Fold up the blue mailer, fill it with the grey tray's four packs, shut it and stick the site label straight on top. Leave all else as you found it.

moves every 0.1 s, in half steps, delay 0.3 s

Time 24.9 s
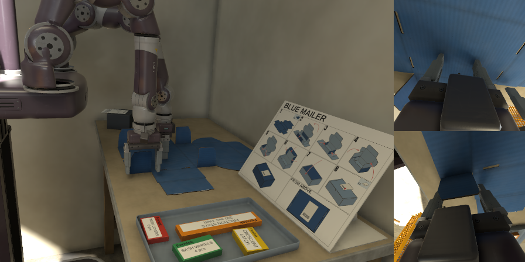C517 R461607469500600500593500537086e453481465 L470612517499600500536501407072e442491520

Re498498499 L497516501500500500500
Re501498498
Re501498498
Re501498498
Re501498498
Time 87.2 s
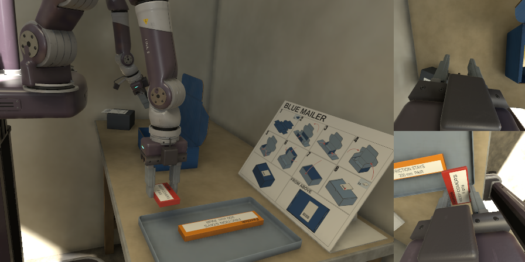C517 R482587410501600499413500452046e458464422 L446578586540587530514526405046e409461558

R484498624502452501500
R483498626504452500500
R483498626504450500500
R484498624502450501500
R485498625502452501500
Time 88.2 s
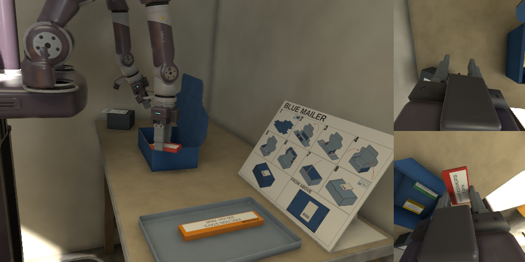C517 R475585476500600499482499402046e453463469 L446578586540587530514526405046e409461558

R485506622502452501500
R486520612504456502500
R489556573504472500500
R495588531503488499500
R496592507503496499500
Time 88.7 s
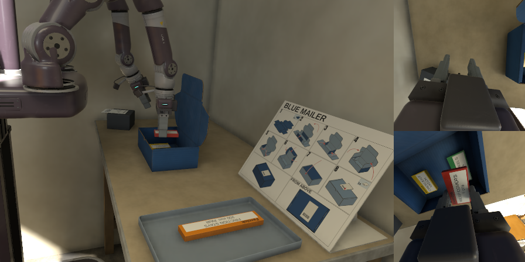C517 R471586509500600498526499403046e447470487 L446578586540587530514526404046e409461558

R498578499
R499558497
R498540499501500498510
R496520498501500498508
R499506497
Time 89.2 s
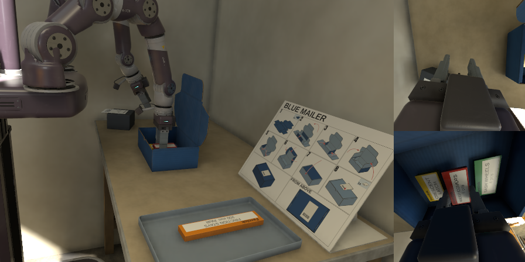C517 R470608516500600500535500406046e452487495 L446578586540587530514526404046e409461558

hold
hold
hold
hold
hold
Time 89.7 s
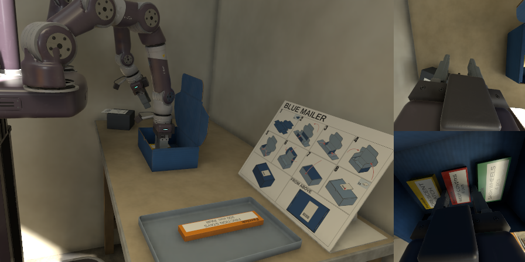C517 R470611516500600500535500406054e452490496 L446578586540587530514526404046e409461558

R499500497
hold
R499498497
hold
R499498497
R499492497
R499460497
R501422498
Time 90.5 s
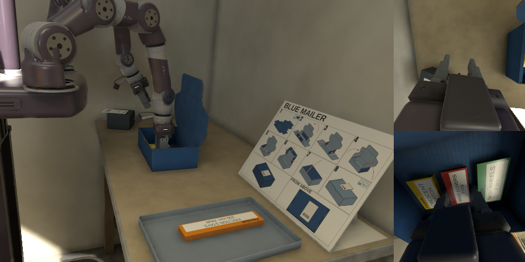C517 R470611516500600500535500406054e452490496 L446578586540587530514526404046e409461558

R501394494
R506388483499500502503
R523420447
R543462407499498502500
R551488387
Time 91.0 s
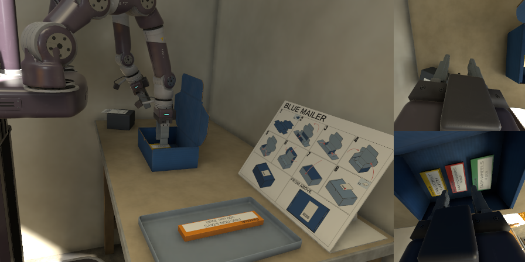C517 R472588513501600500535500406057e448473489 L446578587540587529514526404046e409461558

R553498383
R553500383498498499500e545492433 Le498500499
R551498382498498499503
R551498382
R551502382498498499500
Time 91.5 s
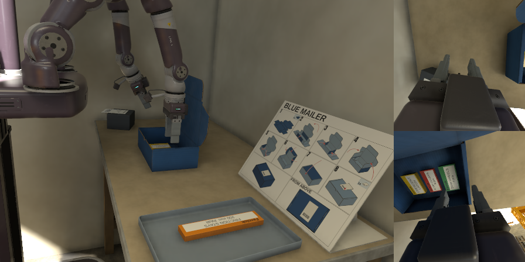C517 R485586484500600501537501407059e457467471 L446578586540587529514526404046e408461558

R553500383
R551500382
R551500382498498499500
R553500383498498499504
R553500383
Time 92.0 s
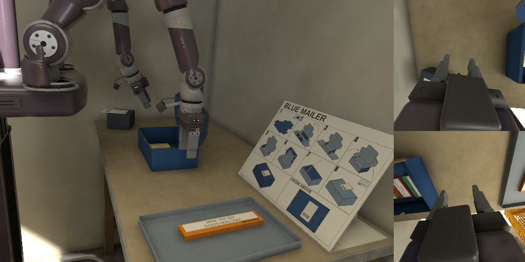C517 R498586456499600501538501407060e466468451 L446578586540587529514526404046e408461558

R553500383
R551500382498498499500
R552502385
R547512396
R539526410497498496503
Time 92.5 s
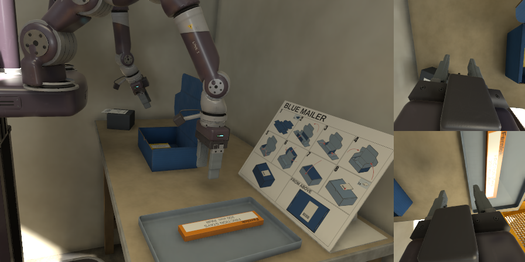C517 R512586425499600501539501408064e471475432 L446578586540587530514526404046e408461558

R523542442
R509550473
R502536492498500499500
R499516497
hold
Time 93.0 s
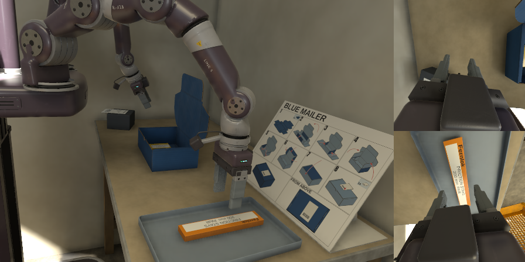C517 R521595406500600500540501408067e475488420 L446578586540587530514526405046e408461558

hold
hold
hold
hold
hold
R496496503
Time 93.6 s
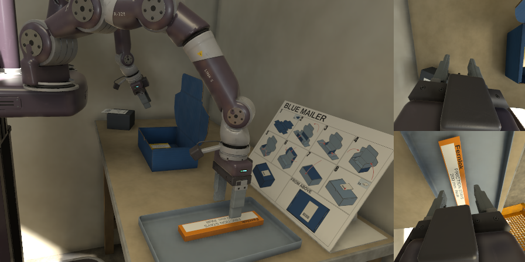C517 R521597406500600500540500408067e476490420 L446578586540587530514526405046e408461558

hold
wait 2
R497528501
R493556501
R492562503
R496548500
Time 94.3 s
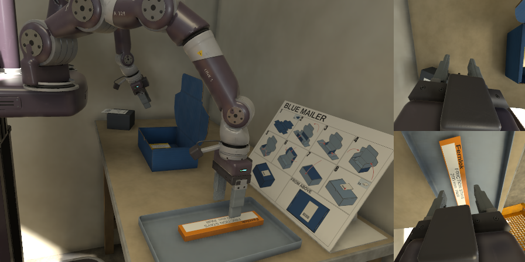C517 R521599406500600500540500408067e476491420 L446578586540587530514526404046e408461558

R497530501
R497512501
hold
hold
R497498501500500500470
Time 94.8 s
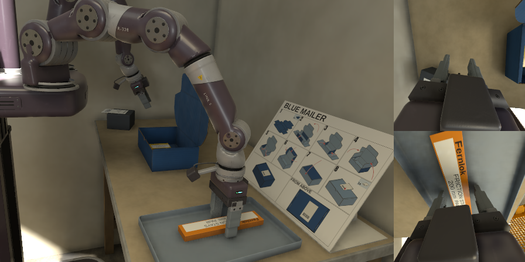C517 R520611406500600500540500408067e478500419 L446578586540587530514526405046e408461558

hold
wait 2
R500494500
R500478500
R498462499
R497468501
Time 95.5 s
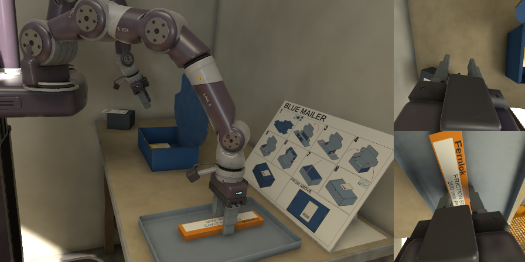C517 R520611406500600500540500408044e478500419 L446578586540587530514526405046e408461558

hold
hold
hold
R499452502
R495410504500498500500
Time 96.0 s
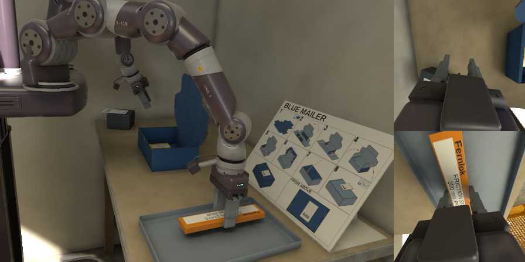C517 R520606406500600500540500408044e477496420 L446578586540587530514526405046e408461558

R480398526500488500500
R457412552500476500500
R439444579500466500500
R428476596501460503500
R422492604501456503500
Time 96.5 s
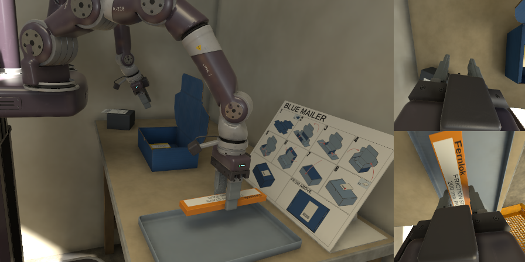C517 R518590410501600500545500411044e472479424 L446578586540587530514526405046e408461558

R420494603502456501500
R418494602502456501500
R420496603501456503500
R424496605501454503500
R429496608502454501500
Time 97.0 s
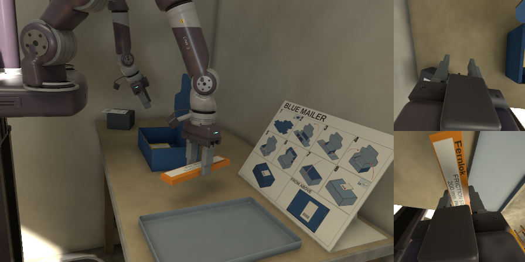C517 R497585438501600500578499437044e464467440 L447578586540587530514526405046e408461558

R438496612502454501500
R449496618502454501500
R464496623502454501500
R474498626502454501500
R482498628502454501500
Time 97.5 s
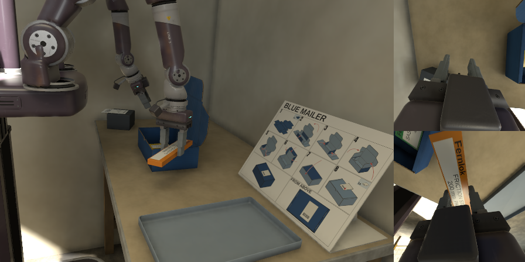C517 R481585468501600499597499475044e457463460 L446578586540587530514526405046e408461558

R483498626504456502500
R483498626504456502500
R483504621502456501500
R487532596503464499500
R490562564503476499500
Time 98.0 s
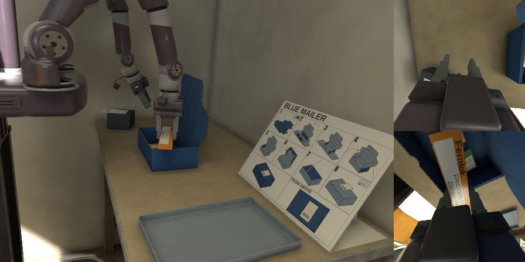C517 R476585501500600499599500516044e450467481 L446578586540587530514526404046e408461558

R493576530
R497574510
R498558499
R499542497503500499510
R499522497503500499508
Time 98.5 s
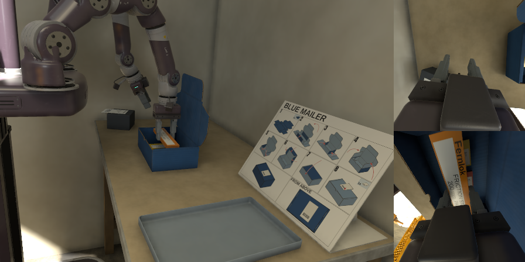C517 R474599517500600499594501535044e451482493 L446578587540587530514526404046e408461558

R497506496500500500500
hold
hold
hold
hold
